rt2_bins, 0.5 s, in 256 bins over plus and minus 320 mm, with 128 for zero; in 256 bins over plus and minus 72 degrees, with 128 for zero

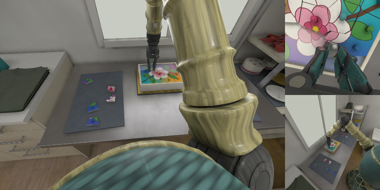R 706 -481 882, 1 -1 -100, 49 87 0, 21. Base. Head -32 50. Camera 117 -42 1430, 55 -34 -77, -52 -85 0

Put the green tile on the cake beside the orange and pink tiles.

0 103 108 143 128 129 128 177 128 128 128 128 128
